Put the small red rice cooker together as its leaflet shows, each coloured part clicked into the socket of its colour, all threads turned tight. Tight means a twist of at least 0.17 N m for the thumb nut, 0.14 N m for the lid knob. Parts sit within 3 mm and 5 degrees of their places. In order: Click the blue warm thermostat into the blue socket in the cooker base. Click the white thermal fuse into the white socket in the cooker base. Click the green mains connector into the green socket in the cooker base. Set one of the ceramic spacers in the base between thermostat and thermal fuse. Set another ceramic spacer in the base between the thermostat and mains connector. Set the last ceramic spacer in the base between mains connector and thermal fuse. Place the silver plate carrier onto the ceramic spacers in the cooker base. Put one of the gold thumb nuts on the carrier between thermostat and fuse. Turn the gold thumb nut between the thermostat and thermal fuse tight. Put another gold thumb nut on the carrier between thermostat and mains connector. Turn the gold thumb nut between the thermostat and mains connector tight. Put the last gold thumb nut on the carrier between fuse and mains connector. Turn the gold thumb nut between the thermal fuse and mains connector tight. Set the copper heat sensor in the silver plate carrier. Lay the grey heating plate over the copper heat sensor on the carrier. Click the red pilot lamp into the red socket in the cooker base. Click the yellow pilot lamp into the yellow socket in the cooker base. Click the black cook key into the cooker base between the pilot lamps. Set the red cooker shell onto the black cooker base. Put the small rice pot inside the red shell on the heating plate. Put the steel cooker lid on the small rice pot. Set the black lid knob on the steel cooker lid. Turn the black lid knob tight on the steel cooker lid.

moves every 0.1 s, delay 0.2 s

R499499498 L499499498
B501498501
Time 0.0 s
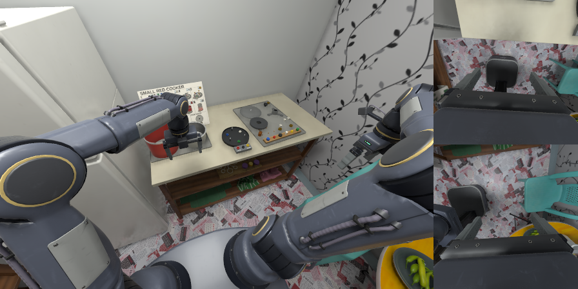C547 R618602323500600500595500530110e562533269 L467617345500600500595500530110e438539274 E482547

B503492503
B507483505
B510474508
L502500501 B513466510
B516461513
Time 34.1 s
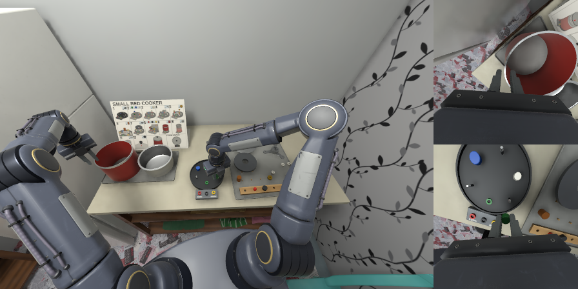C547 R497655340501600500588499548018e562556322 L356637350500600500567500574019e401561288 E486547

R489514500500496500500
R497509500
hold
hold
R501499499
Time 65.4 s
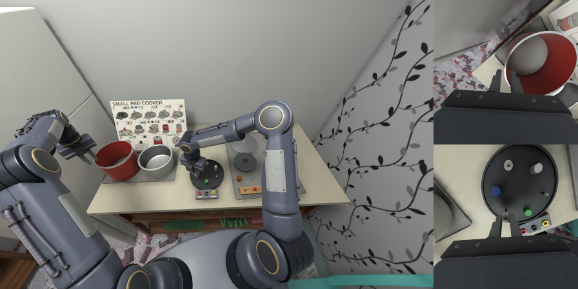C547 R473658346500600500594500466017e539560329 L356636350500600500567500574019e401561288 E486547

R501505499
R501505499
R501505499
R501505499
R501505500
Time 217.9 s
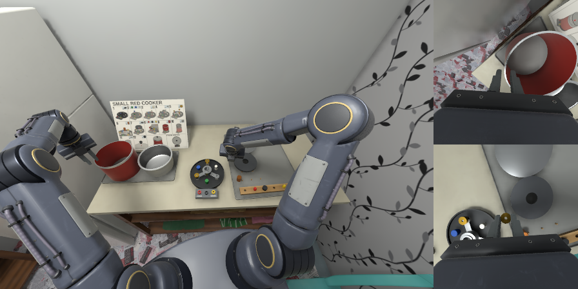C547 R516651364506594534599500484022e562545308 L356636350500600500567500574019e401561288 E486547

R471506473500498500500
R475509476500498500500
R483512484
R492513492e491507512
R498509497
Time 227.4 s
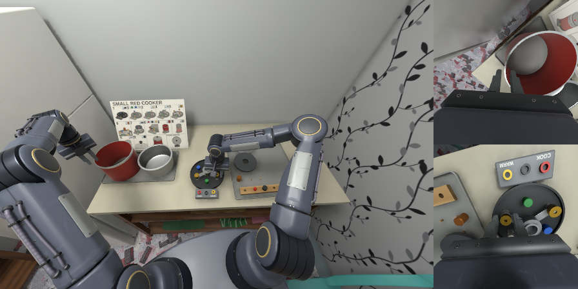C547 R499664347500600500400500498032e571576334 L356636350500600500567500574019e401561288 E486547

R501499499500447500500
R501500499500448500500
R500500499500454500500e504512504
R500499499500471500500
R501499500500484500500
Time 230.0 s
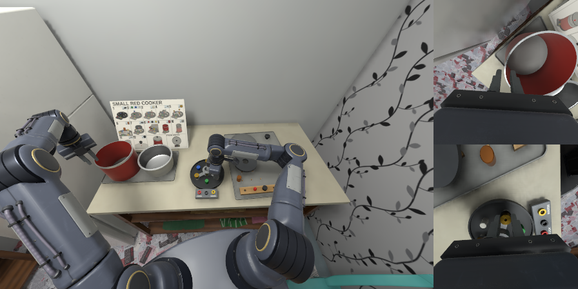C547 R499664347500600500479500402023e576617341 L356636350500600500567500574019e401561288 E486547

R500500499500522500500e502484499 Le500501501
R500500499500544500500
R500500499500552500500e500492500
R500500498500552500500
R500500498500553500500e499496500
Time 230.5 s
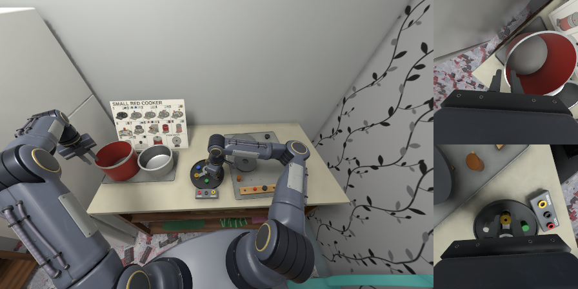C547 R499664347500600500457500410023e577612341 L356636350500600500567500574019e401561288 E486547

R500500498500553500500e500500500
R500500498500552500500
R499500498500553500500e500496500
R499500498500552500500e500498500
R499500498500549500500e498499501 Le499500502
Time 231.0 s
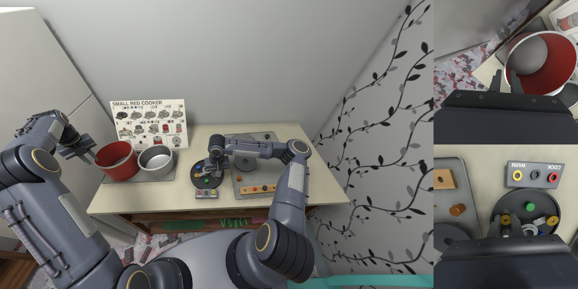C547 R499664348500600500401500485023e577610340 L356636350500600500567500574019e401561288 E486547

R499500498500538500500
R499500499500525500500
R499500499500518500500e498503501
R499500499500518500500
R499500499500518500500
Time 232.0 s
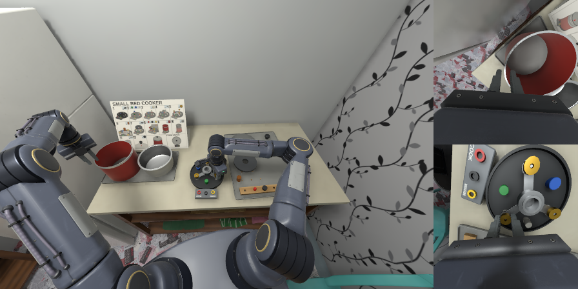C547 R499664347500600500459500591023e577608341 L356636350500600500567500574019e401561288 E486547

R499500500500552501500e499499500
R499500500500553501500
R499500500500553500500e500496500
R499500501500550500500
R499500501500539500500e500498500
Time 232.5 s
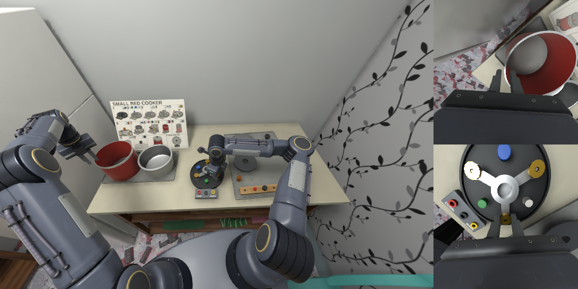C547 R499664347500600500553500585023e577605340 L356636350500600500567500574019e401561288 E486547

R499500501501525500500
R499500501501519500500
R499500501501517501500e500500500
R499500501501518501500
R499500501501520500500
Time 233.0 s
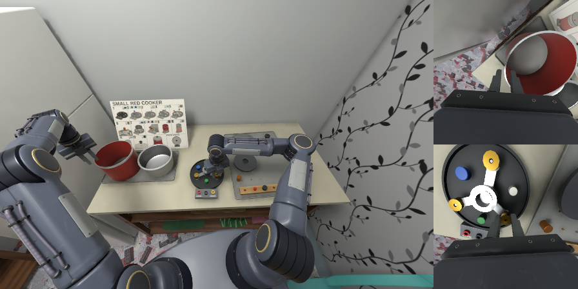C547 R499664347500600499593500536023e577602340 L356636350500600500567500574019e401561288 E486547

R500500501501532500500e499499500
R500500501501545500500
R500500501501550500500e498496500
R500500501501552500500
R500500501501554500500e499496500
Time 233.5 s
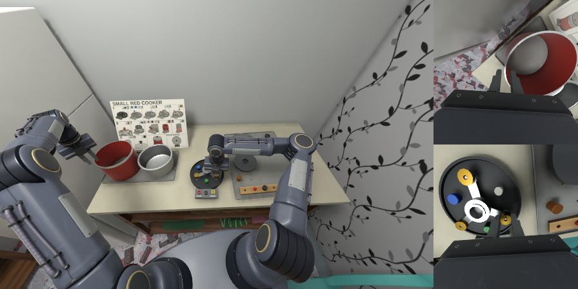C547 R499664347500600499598500482023e577601340 L356636350500600500567500574019e401561288 E486547

R500500501501549500500
R501500501500530500500
hold
hold
R501500501501500500500
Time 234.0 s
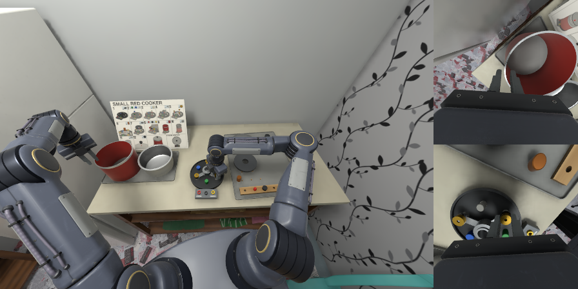C547 R499664347500600499552500414023e577598339 L356637350500600500567500574019e401561288 E486547

hold
hold
R501499499500500500500
hold
hold
hold
R501499499500500500510
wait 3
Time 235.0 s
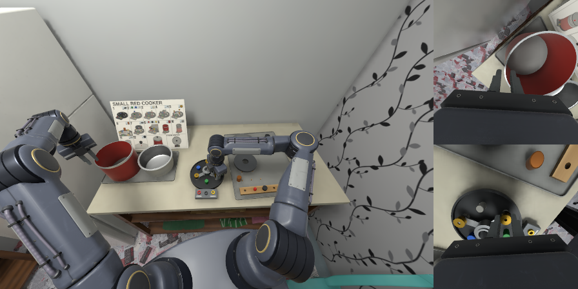C547 R499664347500600499550500413023e577598339 L356637350500600500567500574019e401561288 E486547

hold
R500500500
R500500500500498500500
R500500500501481500500
R501500500501460500500e500506501
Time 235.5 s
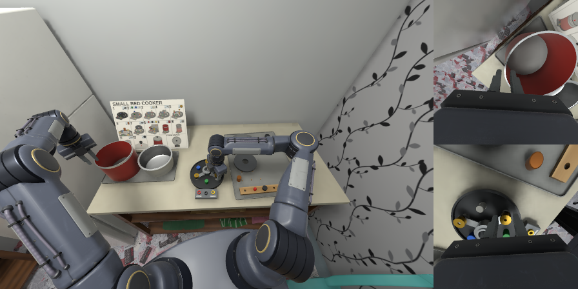C547 R499664347500600499550500413033e577598339 L356637350500600500567500574019e401561288 E486547

R501500500500448500500e500510502
R501500499500445500500e499510502
R500499499500444500500
R500499499500445500500e501506501
R500499499500445500500e499509502
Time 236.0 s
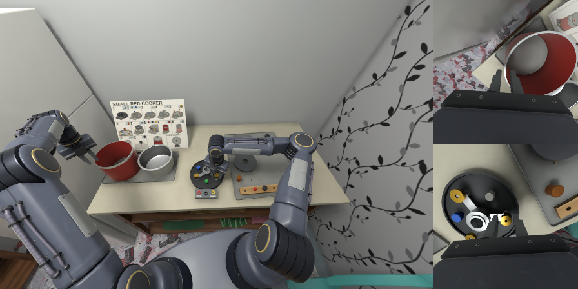C547 R499665347500600500594500467033e577601340 L356637350500600500567500574019e401561288 E486547

R500500499500445500500
R501499500500445500500e500507501
R501499500500445500500
R500499499500444501500e499509501
R500499499501445501500
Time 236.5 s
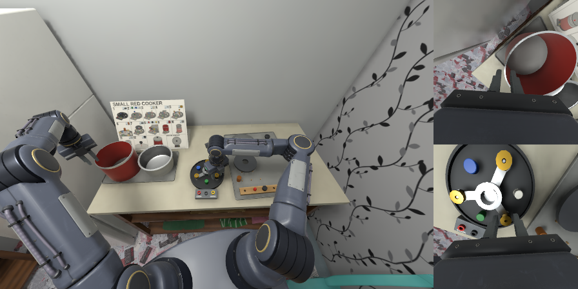C547 R499665347500600500583500555033e577604340 L356637350500600500567500574019e401561288 E486547

R501500499501445500500e499507501
R501500499500445500500
R500500499500445500500e498506501
R501499499501444500500
R501499499500446500500e498506501
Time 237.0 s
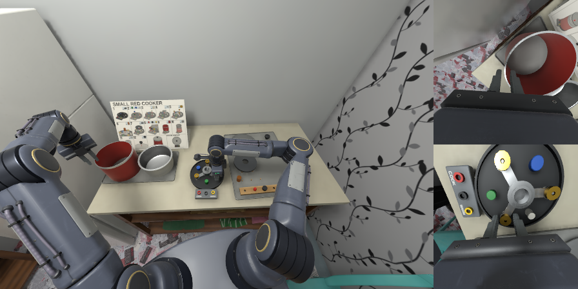C547 R499665347500600500485500599033e577607340 L356637350500600500567500574019e401561288 E486547

R501499499500445500500
R500500500500444500500e498504501
R500499500501446500500e498507501
R500499499501445501500
R501499499500445500500e501502500
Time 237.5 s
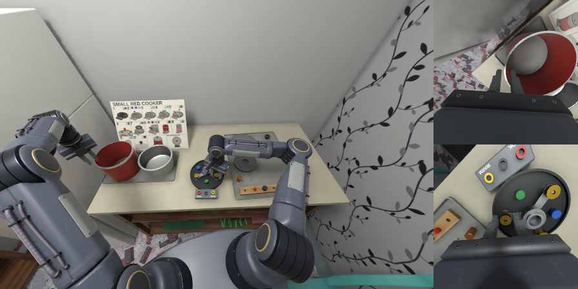C547 R499665347500600500407500538033e577609341 L356637350500600500567500574019e401561288 E486547

R501500499500444500500e500504500
R500500499500445500500 Le500501502
R500499499500446500500e499505501
R500499499500447500500
R501500499500464500500
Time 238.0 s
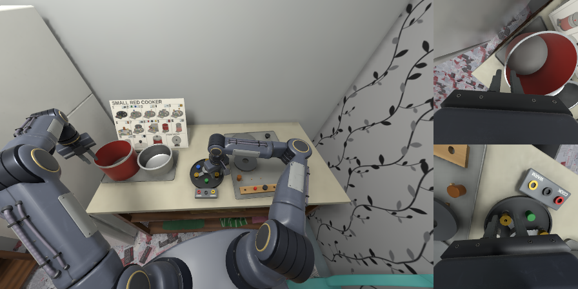C547 R499664347500600500421500439033e577610341 L356636350500600499567500574019e401561288 E486547

R501499500501485500500
hold
R500499499
R500499499500500500487e500506501
Re500505500 Le499502501
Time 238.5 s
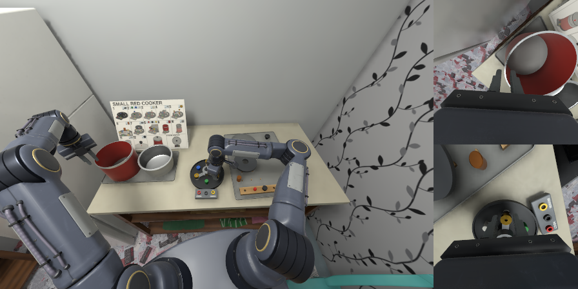C547 R499664347500600500462500407033e577611341 L356637350500600500567500574019e401561288 E486547

hold
hold
hold
hold
R500499499500502500494
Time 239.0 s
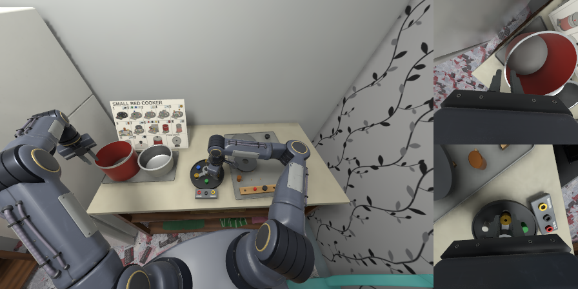C547 R499664347500600500463500407024e577612341 L356636350500600500567500574019e401561288 E486547

R500499499500519500500
R501499499500540501500e502498499
R501499499500551501500e502499499
R501499499500556500500e500497500
R500499499500555500500e500496500
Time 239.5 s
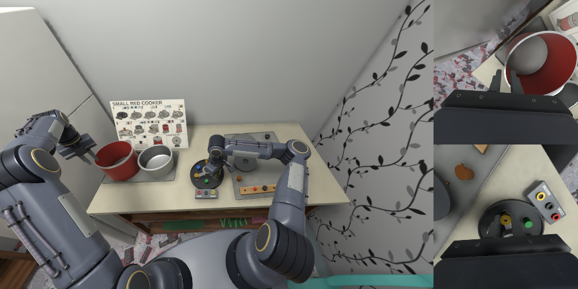C547 R499664347500600500429500429023e577611341 L356636350500600500567500574019e401561288 E486547

R500499499500555500500e499498500 Le500501502
R500499499499555500500
R500499499500556500500e501496500
R500499499500556500500e501499500
R500499499500555500500
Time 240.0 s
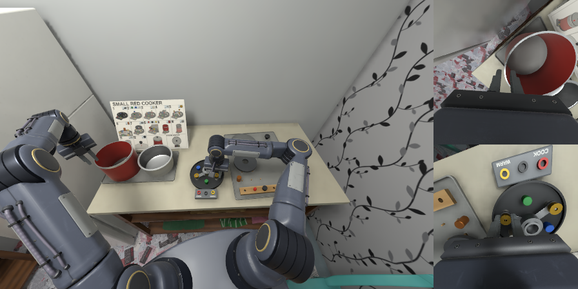C547 R499665347500600500403500525023e577610341 L356636350500600500567500574019e401561288 E486547

R500499499500555500500e500496500
R500499499500555501500e499500500
R499499500500544501500
R499499500500528500500
R499499500500520500500
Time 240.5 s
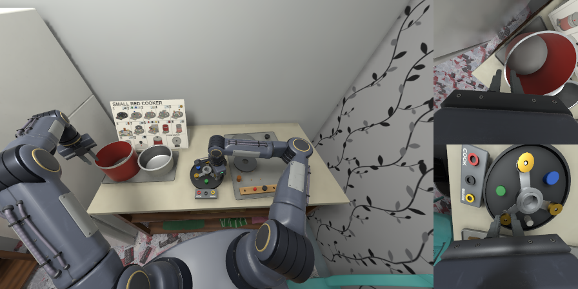C547 R499665347500600500470500595023e577608340 L356637350500600500567500574019e401561288 E486547

R499499500500518501500e499501500
R499499500500518501500
R499499500500519501500
R499499500500530500500e501497500
R499499500500544500500e501497500
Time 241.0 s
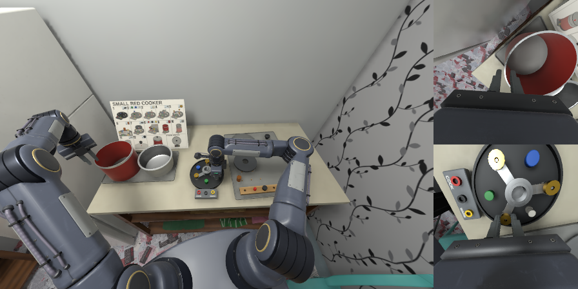C547 R499665347500600500508500600023e577607340 L356636350500600500567500574019e401561288 E486547

R499499500500541501500
R500499500500529501500e499500500
R500499500500521500500
R500499500500518500500
R500499500500518501500
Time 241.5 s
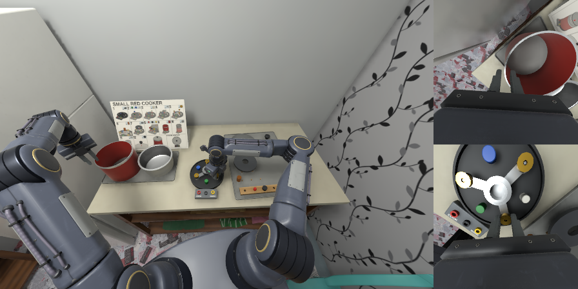C547 R499665347500600500565500576023e577605340 L356637350500600500567500574019e401561288 E486547

R500499500500519500500e500500500
R500499500500531500500
R500499501501545500500e499497500
R500499501501553500500
R500499501500555500500e501494499
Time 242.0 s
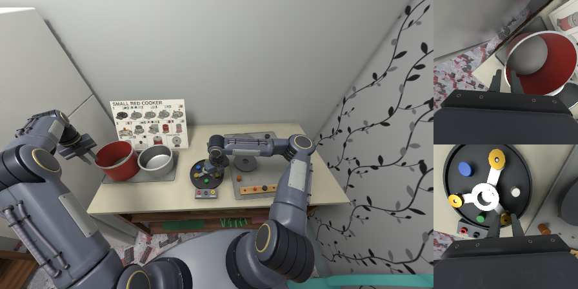C547 R499665347500600500592500538023e577603340 L356637350500600500567500574019e401561288 E486547

R500499500500555500500e501494499
R500499500501554500500e499495500
R501499500501537500500
R501499500500514500500
hold
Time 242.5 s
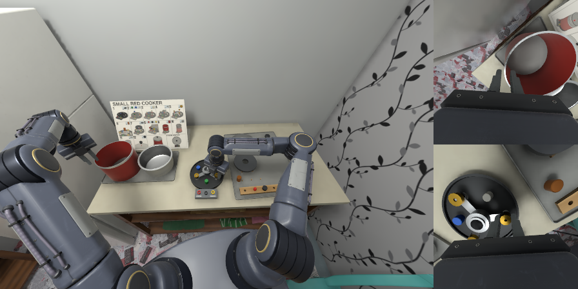C547 R499665347500600500586500449023e577600340 L356636350500600500567500574019e401561288 E486547

hold
R501499500500500500510
hold
hold
hold
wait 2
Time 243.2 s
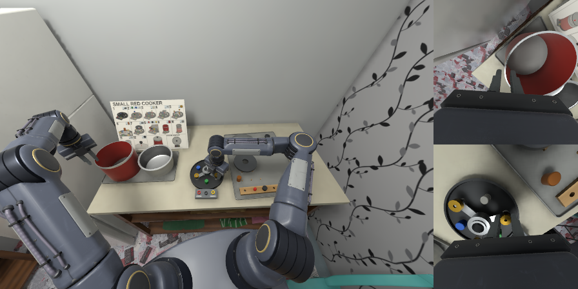C547 R499665347500600500579500439030e577600340 L356637350500600500567500574019e401561288 E486547

R501499499500491500500
R500499499500470500500e500505501
R500499499501453500500e501508501
R501499499501445500500
R501499499500444500500e501508501
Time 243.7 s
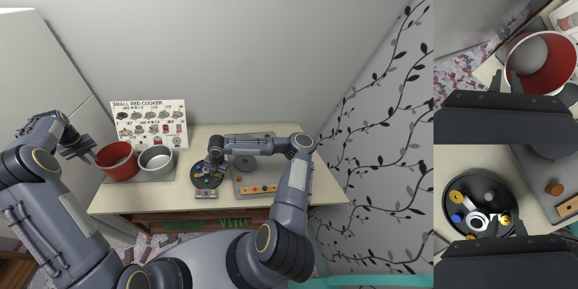C547 R499665347500600500590500455033e577601340 L356637350500600500567500574019e401561288 E486547

R500500499500445500500
R500500499500444500500e498509502
R500499499500445500500
R501500499500445500500e499508501
R501500500501445500500
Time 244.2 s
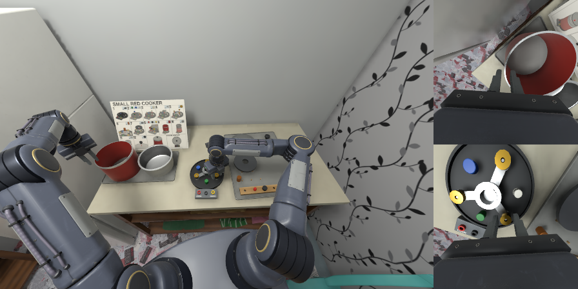C547 R499665347500600500584500554033e577604340 L356637350500600500567500574019e401561288 E486547

R501499500501445500500e498507501
R501499499500446500500
R500500499500444500500e499506501
R500500499500444500500
R500499499500445500500e498504501
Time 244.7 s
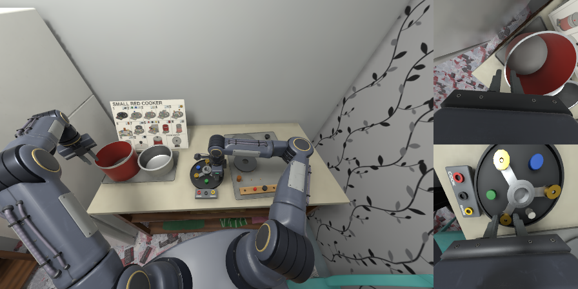C547 R499665347500600500497500600033e577607340 L356637350500600500567500574019e401561288 E486547

R501499499501445500500e498507501
R501500499501444500500
R500500499500445500500e501503500
R500499499500445500500e499506500 Le500504501
R500498500500445500500
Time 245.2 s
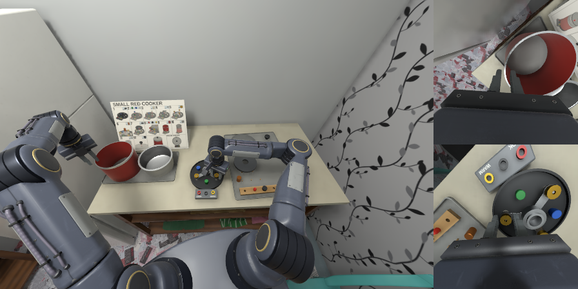C547 R499665347500600500412500547033e577610341 L356637350500600500567500574019e401561288 E486547

R501499500500446500500e501502500
R501501499500445500500e500506500 Le499502501
R501499499501445500500e501505500
R500499499501444501500
R500500499500453500500e500504501
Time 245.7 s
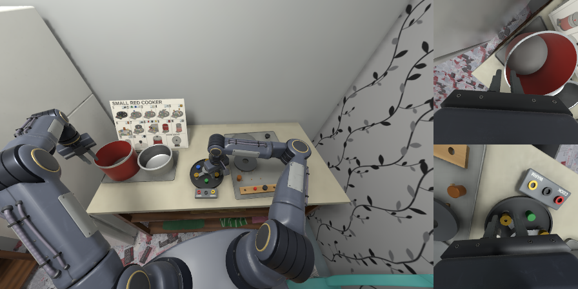C547 R499664347500600500420500440033e577611341 L356636350500600500567500574019e401562288 E486547

R500498500500474500500 Le500497502
R500500499
hold
hold
hold
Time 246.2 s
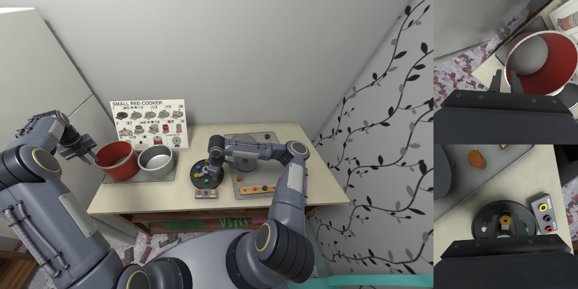C547 R499665347500600500463500407033e577613341 L356637350500600499567500574019e401561288 E486547

R501500499500500500487
hold
hold
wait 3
R500499499500502500500
R500499499500519500493
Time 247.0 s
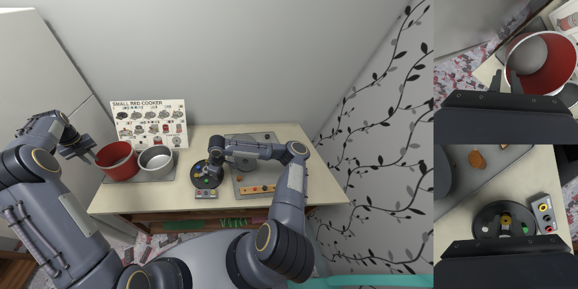C547 R499665347500600500463500407024e577613341 L356637350500600500567500574019e401561288 E486547

R500499499500540500504e501497500
R500499499500552500500
R500499499500554500500e501497500
R500499499500555500500
R500499499500555500500e501498500
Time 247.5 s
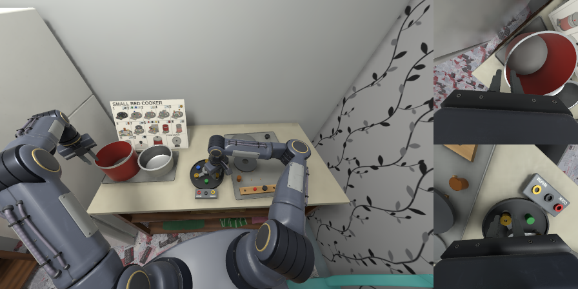C547 R499665347500600500417500444024e577611341 L356637350500600500567500574019e401561288 E486547

R500499499500542500500
R500499499500528500500
R500499499500520500500e501500500
R500499499500518500500
R500499499500518500500
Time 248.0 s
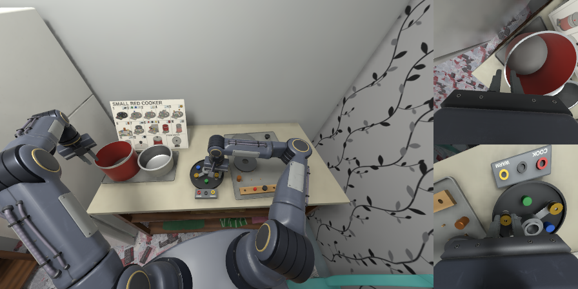C547 R499665347500600500402500519024e577609341 L356636350500600500567500574019e401561288 E486547

R500499499500520500500e501500500
R501499499500531500500e501501500
R501499499500544500500
R501499499500540500500e500497500
R500499499500528500500
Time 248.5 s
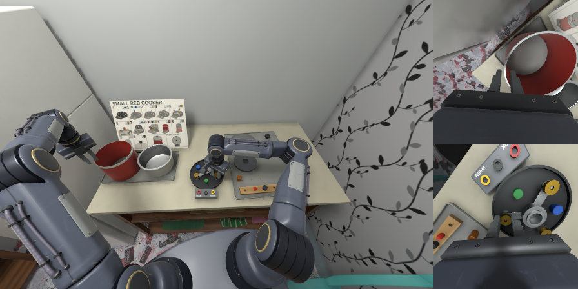C547 R499664347500600500422500562024e577609340 L356636350500600500567500574019e401561288 E486547

R500499499500520500500
R500499499500518500500e501500500
R501499499500518500500
R501499499500519500500
R501499499500531500500e501500500
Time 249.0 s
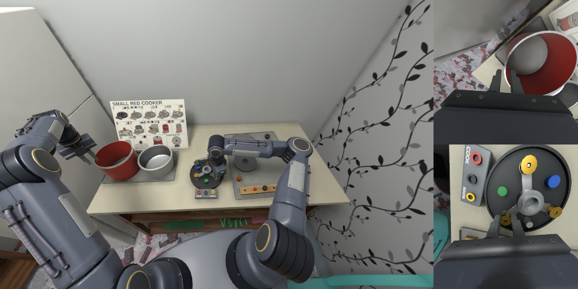C547 R499664347500600500460500592024e577607340 L356636350500600500567500574019e401561288 E486547

R501499499500544500500
R501499499500540500500e500498500
R501499499500527500500
R501499499500520500500
R501499499500518500500
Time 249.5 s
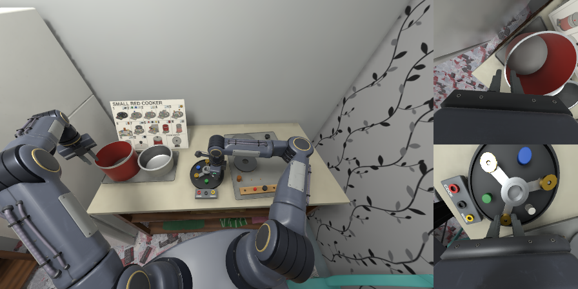C547 R499665347500600500521500598024e577607340 L356637350500600500567500574019e401561288 E486547

R501499499500518500500e501501500
R501499499500519500500
R501499499500531500500e500499500
R501499499500545500500
R501499499500553500500e498496500
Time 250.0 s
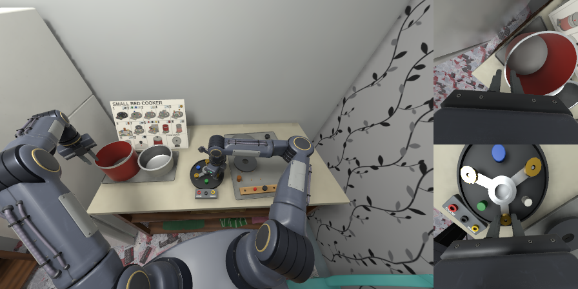C547 R499665347500600500555500583024e577606340 L356637350500600500567500574019e401561288 E486547

R501499499500554500500
R500499499500555500500e499495500
R500499499500554500500
R500499499500543500500e499496500
R500499499500528500500
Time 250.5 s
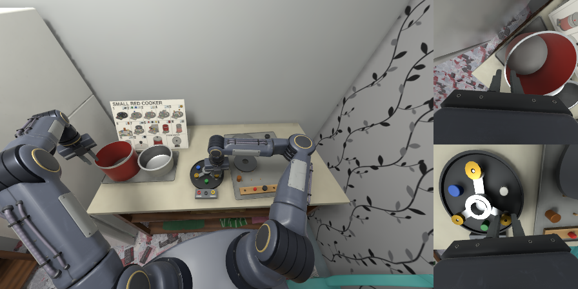C547 R499665347500600500600500498024e577603340 L356637350500600500567500574019e401561288 E486547

R501499499500521500500
R500499499500519500500
R500499499500518500500e501500500
R500499499500517501500
R500499499500511501500
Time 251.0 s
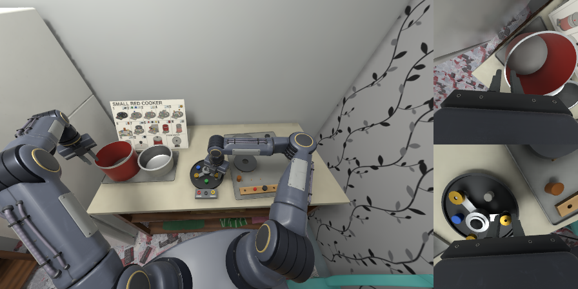C547 R499665347500600500589500454024e577600340 L356637350500600500567500574019e401561288 E486547

R500499499500504500500
R500499499500501500500
hold
R500499499500500500510
R500499499500500500508
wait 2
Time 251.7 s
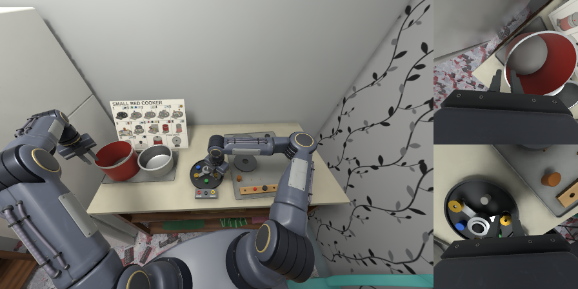C547 R499665347500600500579500439024e577600340 L356636350500600500567500574019e401561288 E486547

R501499499500498500500
R501499500500481500500e500505501
R501500500500460500500
R501500499500449500500e501508501
R501499499500446500500
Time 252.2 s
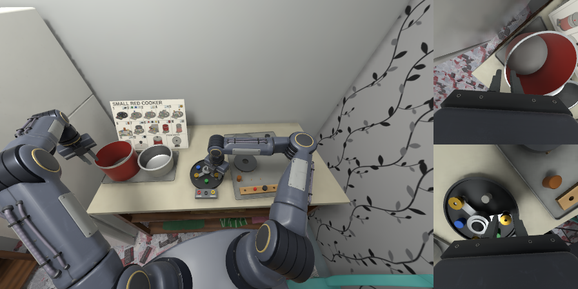C547 R499664347500600500586500449032e577601340 L356636350500600500567500574019e401561288 E486547

R500499499500445500500e501507501
R500499499501444500500e501508501
R500500499500444500500
R500500499500445500500e501506501
R501500499500444500500e501508501
